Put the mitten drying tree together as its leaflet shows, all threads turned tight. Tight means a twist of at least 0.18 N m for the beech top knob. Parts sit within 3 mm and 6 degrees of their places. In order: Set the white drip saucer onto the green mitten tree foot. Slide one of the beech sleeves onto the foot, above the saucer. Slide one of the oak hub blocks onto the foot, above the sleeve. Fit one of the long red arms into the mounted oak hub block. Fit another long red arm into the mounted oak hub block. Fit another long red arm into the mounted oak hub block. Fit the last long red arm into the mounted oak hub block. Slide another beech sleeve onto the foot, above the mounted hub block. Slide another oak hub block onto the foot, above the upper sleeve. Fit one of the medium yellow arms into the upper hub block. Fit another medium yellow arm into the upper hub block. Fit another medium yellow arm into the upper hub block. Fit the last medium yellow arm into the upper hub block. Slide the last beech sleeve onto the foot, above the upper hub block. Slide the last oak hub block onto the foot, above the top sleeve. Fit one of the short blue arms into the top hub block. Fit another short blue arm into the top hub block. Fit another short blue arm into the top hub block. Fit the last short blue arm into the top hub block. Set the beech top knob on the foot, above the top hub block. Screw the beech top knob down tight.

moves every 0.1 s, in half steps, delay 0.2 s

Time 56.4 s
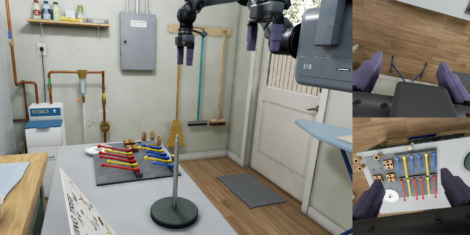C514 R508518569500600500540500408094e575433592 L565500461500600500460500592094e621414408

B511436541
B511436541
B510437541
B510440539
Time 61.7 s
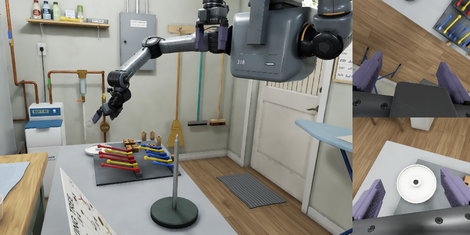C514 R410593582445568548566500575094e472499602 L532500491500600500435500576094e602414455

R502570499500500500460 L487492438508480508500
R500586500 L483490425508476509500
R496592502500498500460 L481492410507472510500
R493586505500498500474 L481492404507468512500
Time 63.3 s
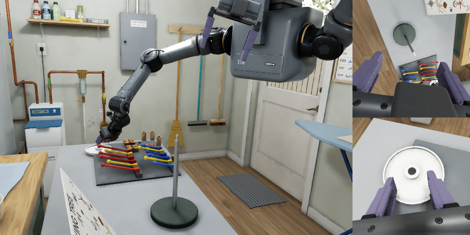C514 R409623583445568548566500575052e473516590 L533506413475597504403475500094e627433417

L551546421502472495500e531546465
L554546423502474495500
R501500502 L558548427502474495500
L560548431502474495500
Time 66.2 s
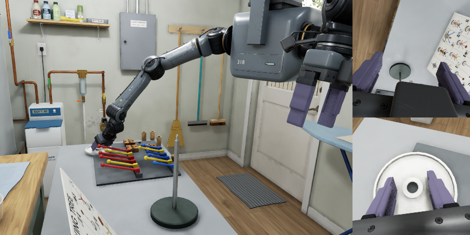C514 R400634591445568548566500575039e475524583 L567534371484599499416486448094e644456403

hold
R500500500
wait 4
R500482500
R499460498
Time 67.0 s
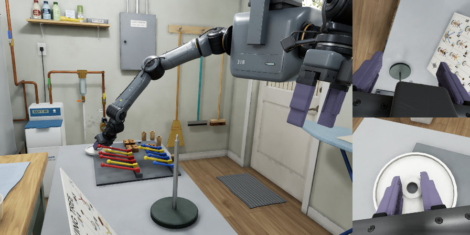C514 R400634591445568548566500575031e475524583 L567534371484599499416486448094e644456403

R502438495
R508426483
R519422463
R528424444e489454509
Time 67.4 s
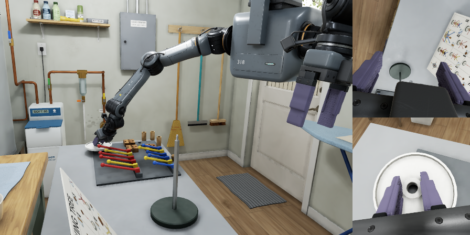C514 R401624589445568548565500576031e472514591 L567534371484599499416486448094e644456403

R535434429500498500500
R538440421502494499500
R541444417502486499500
R541446413500480500500
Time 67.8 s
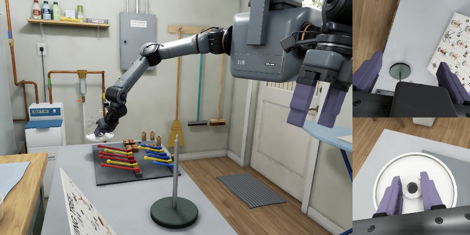C514 R409606574444568546564500577031e470506591 L567534371484599499416486448094e644456403

R541450413500474500500
R539454409500466500500
R538458412502458499500e497474497
R538460412502452499500
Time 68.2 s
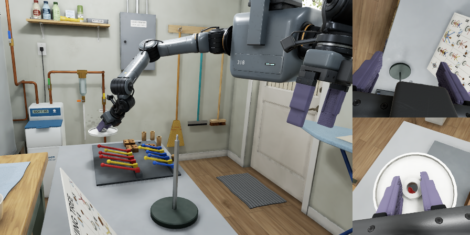C514 R416596557437568536550500587031e469502590 L567534371484599499416486448094e644456403

R535466415500450500500
R533472425500450500500
R533476429500450500500
R533476429497450499500
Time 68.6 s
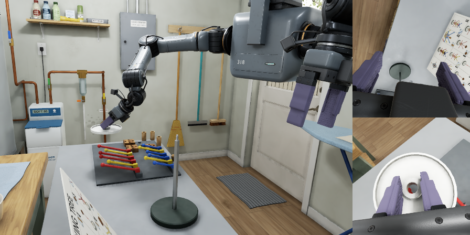C514 R426587537427568509511499599031e470497594 L567534371484599499416486447094e644456403

R533476429497448499500e511472541
R531476430500448500500e509478535
R533476429500448500500e514496538
R535476429498448501500
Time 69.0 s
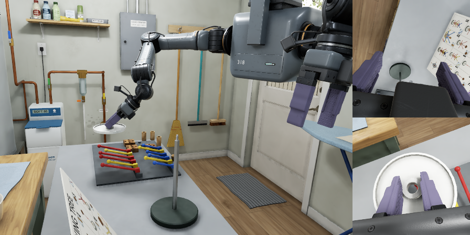C514 R432583523429569484478500597031e471492601 L567535371484599499416486447094e644456403

R535476430498448501500
R535474430497448499500
R538476431499448498500
R537476434500448500500
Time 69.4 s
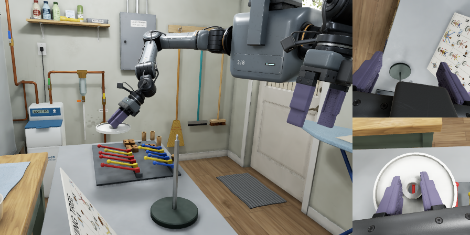C514 R440577508440568458442499582031e473491606 L567534371484599499416486448094e644456403

R536476432498450501500
R538476431499450498500e491488480
R539476433499448498500e492484475
R539476438500448500500e489486470
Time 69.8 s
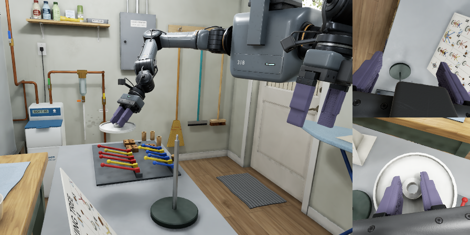C514 R448572493460569439416500554031e472489603 L567534371484599499416486448094e644456403

R541476439500450500500e489484463
R540476437500450500500e487484455
R539476438500450500500e488482451
R540476441500450500500
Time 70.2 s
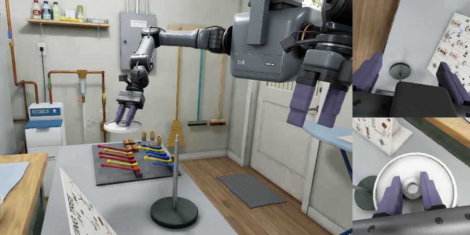C514 R458567479487569429402500518031e470486595 L567534371484599499416486448094e644456403

R538478447500454500500
R533480451500458500500
R525484463500468500500
R517488473500478500500
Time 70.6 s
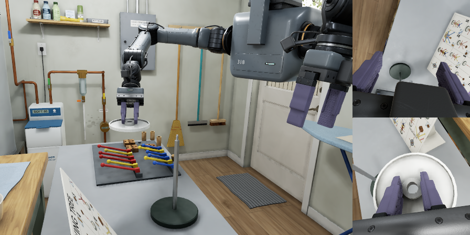C514 R467562465516569429403500477031e468483583 L567534371484599499416486448094e644456403

R507494486 L500500500
hold
R501500502499500498500
hold
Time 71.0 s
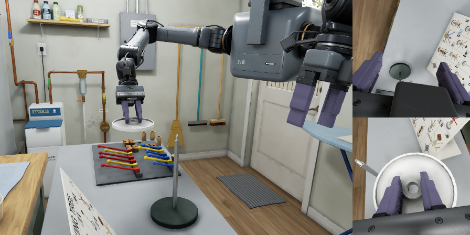C514 R469560461523569431405500468031e467482578 L567534371484599499416486448094e644456403

hold
R519500494
R542500486
R569500477
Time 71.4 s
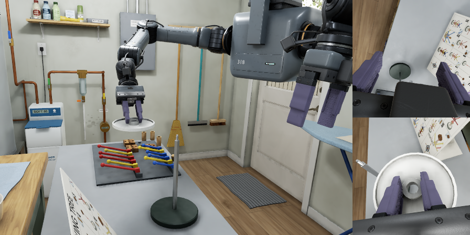C514 R471560461524569431405500468031e467482578 L567534371484599499416486448094e644456403

R586500472498500501500e500498474
R600502468e500496465
R602502469
R593502473
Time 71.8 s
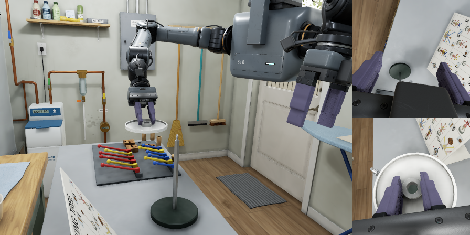C514 R486560456524568431405500468031e467482572 L567534371484599499416486447094e644456403

R577506478
R550518485
R525528492
R507528497
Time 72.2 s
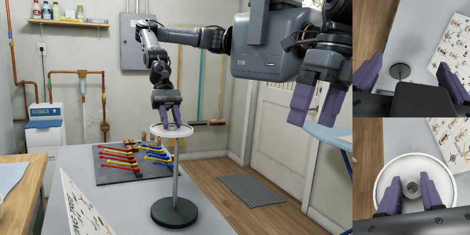C514 R506563450524568431405500468031e468484564 L567534371484599499416486448094e644456403

R502524499
R499520503
R499518503
R500510500
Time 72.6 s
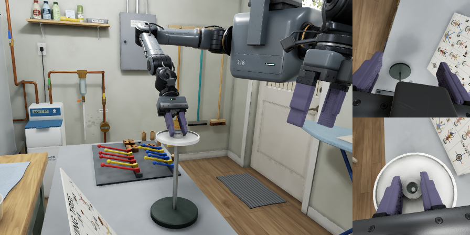C514 R507568450524568431405500468031e468487562 L567534371484599499416486448094e644456403

R502504499
hold
hold
hold
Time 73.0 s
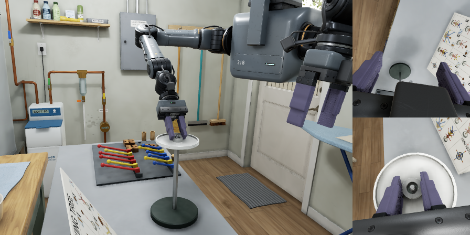C514 R507570450523568431405500468031e468488562 L567534371484599499416486448094e644456403

R500520500
R500542500e502518488
R500564500
R500578500
R502588499
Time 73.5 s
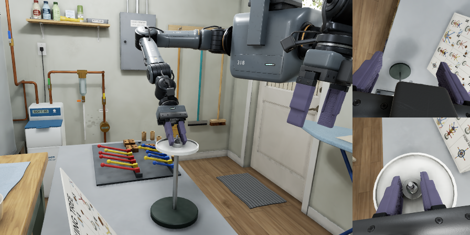C514 R506578450524568431405500467031e468492560 L567534371484599499416486447094e644456403

R500592500
R500594500
R500596500
R500594500e521558473
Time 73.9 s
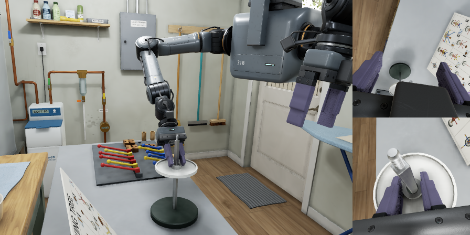C514 R506601450524568431405500467031e470506556 L567534371484599499416486448094e644456403

R500594500e524556475
R500588500498500501500e525558478
R502580499
R500562500
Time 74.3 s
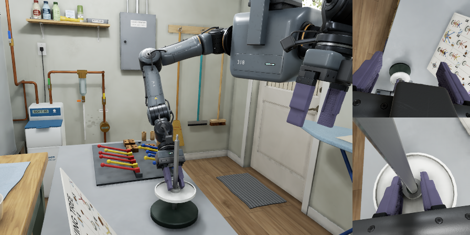C514 R506619450524568430406500467031e476519551 L567535371484599499416486447094e644456403

R500544500
R500530500
R500520500500500500517
R500510500
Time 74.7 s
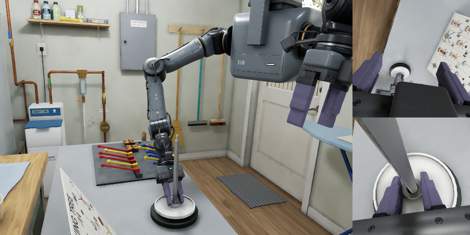C514 R506630450524568430405499467031e480527548 L567534371484599499416486448094e644456403

hold
hold
hold
hold
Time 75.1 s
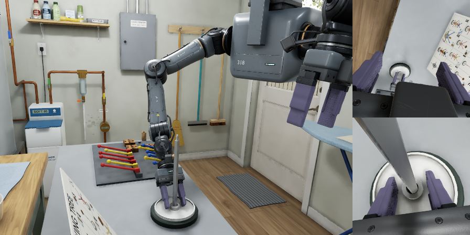C514 R507631450524567430406499467048e480528548 L567534371484599499416486448094e644456403

R496486515e490492522
R489468531e478484544
R483448542e469466555
R484434548504502498500e464450559
R483424551514512492500e465436556
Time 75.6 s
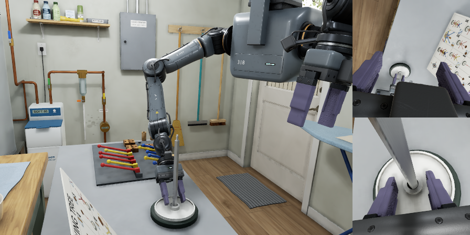C514 R505627454524568430405499468048e476523556 L567534371484599499416486448094e644456403

R485426550528526484497
R488442544540542472500
R491462541551554461500
R493472544551562456500
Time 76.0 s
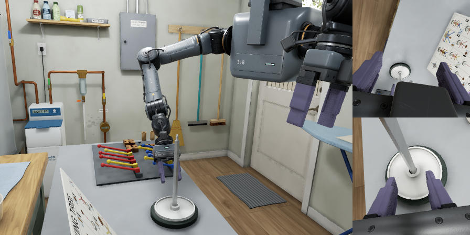C514 R501611465520575437402512482048e470510566 L567534371484599499416486448094e644456403

R492474547549566457500
R491478554548566460500e495476504
R490476557548568460500e495476509
R488480564547572462500e496486517
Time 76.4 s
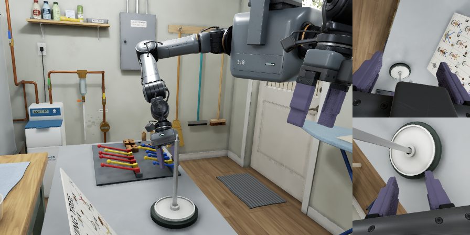C514 R500604475522588458415539536045e469504568 L567534371484599499416486448094e644456403

R489482570549572466500e497488519
R488484575548572471500
R486486578547574473500
R487490582548576475500
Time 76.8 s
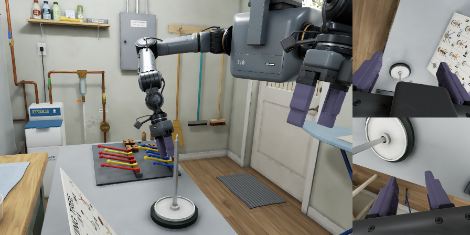C514 R497599492529593478466531589045e468501573 L567534371484599499416486448094e644456403

R486492584549576477500
R485494587548574480500
R485498591547576482500
R484500594548576484500e506494550
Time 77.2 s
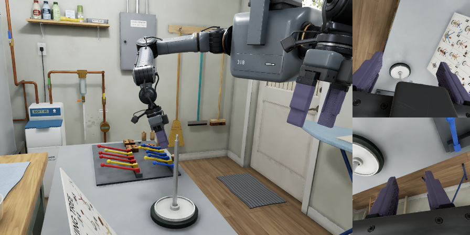C514 R493597511537592493525498597045e468501583 L567534371484599499416486448094e644456403

R483502597548576484500
R480502596548576486500
R482504599548576486500
R481506602549574488500
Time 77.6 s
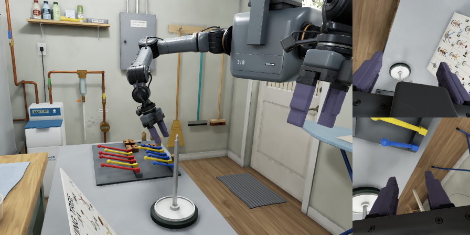C514 R490597529545589500567466566045e470501595 L567534371484599499416486448094e644456403

R480510605547574488500
R480512605548574490500e520492552
R480512606551574491500e516486543
R477514603548572490500e516490537
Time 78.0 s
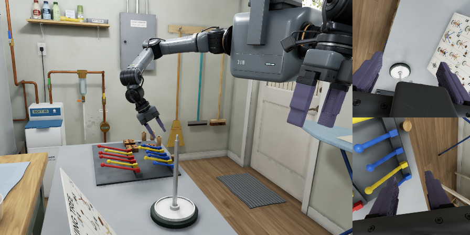C514 R486599552554584503584446504045e475501607 L567534371484599499416486448094e644456403

R478516605546570491500
R480516605546568491500
R483516597540562492500
R487510560524538496500
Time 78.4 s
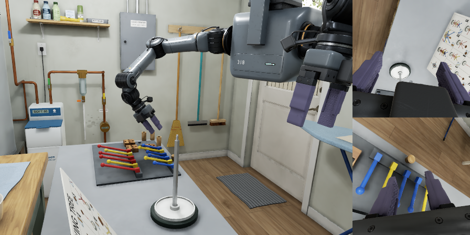C514 R481602575561579501564451441045e478500616 L567534371484599499416486448094e644456403

R495502519508512499500
R499500498
hold
R499502507504504500500
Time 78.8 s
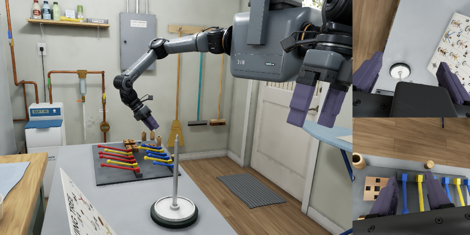C514 R479603585564577497546459421045e480500618 L567534371484599499416486447094e644456403

R490508543518528497500
R482514584534552494500
R479518603543562488500e497510493
R481520602543562484500e485520470
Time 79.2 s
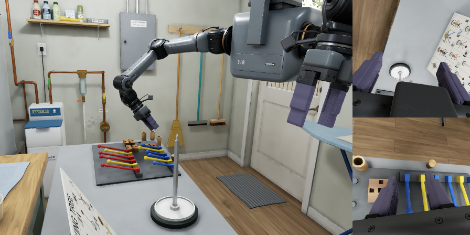C514 R477605592565576495533467412045e481501619 L567534371484599499416486448094e644456403

R485532587536552482500e478546444
R496546571530542483500e477570427
R501548539517526488500e492562440
R504542514507510495500
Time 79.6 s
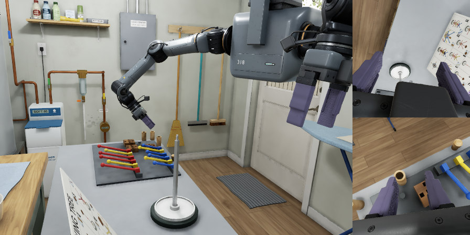C514 R474611613570570488489494401045e477511608 L567534371484599499416486448094e644456403

R504526505
hold
hold
hold
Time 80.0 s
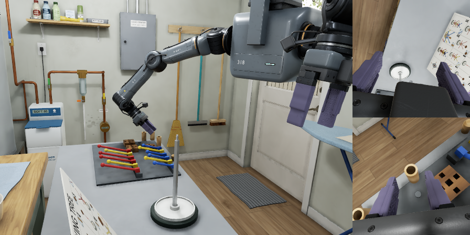C514 R474618616572568486481500402045e477517603 L567534371484599499416486448094e644456403

R514514496
R528526494
R541536493
R542540491
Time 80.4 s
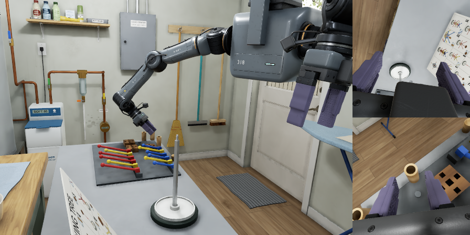C514 R477621616572568486481500402045e478517605 L567534371484599499416486448094e644456403

R536534493
R524524496
R512512497
R504504498
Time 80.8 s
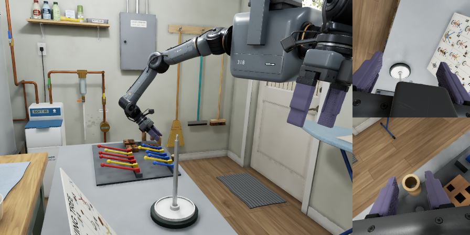C514 R485628614572568486481500402045e481519610 L567534371484599499416486447094e644456403

hold
R500500500501500502460
R500500500500500500460
R498500501500500500460
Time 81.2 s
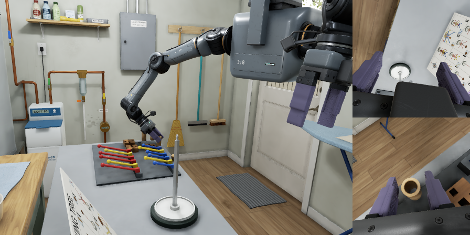C514 R486629614572568486481500402045e481519611 L567534371484599499416486447094e644456403

hold
hold
R500500500500500500466
hold
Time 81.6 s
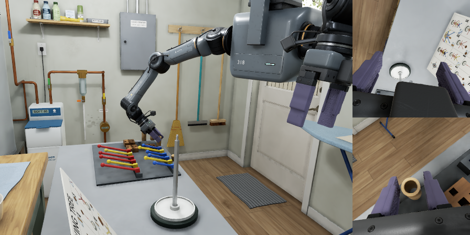C514 R485629614572568486481500402027e481519610 L567534371484599499416486448094e644456403

hold
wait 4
R500480500
R501460497498498501500
R496440491492492506500
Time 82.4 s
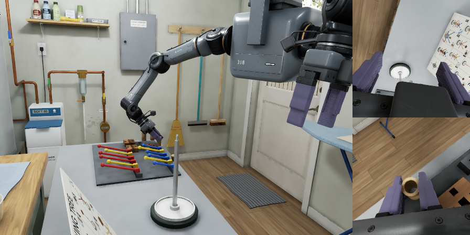C514 R485626614571569487482500402026e481517611 L567534371484599499416486448094e644456403

R494434476485480511500
R489456455469460520500
R488486431455444526500
R488500420447436525500
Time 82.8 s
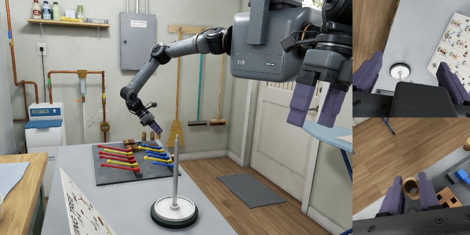C514 R484615609567574489499486401026e483504622 L567534371484599500416486448094e644456403

R485502419443434520500
R487502419444432516500e483496477
R491502417445430515500
R490498415446430517500
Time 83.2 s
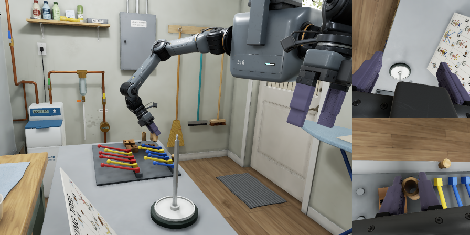C514 R481616591560579489549452427026e482502621 L567534371484599499416486448094e644456403

R492496416446432517500
R492492416446432517500
R492488416447432518500
R494484415447430518500
